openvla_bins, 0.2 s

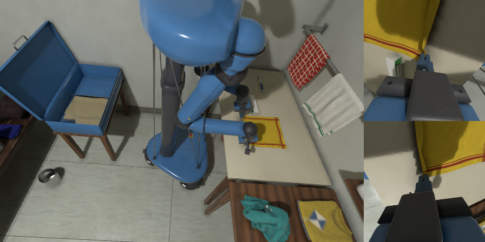R 382 129 1070, 25 39 89, 97 -11 -22, 2. L 395 -38 1193, 25 57 78, -97 11 22, 2. Base. Camera 1215, 10 -58 -81

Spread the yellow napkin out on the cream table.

128 128 128 128 128 128 0 127 130 130 128 128 128 0 128 128 128
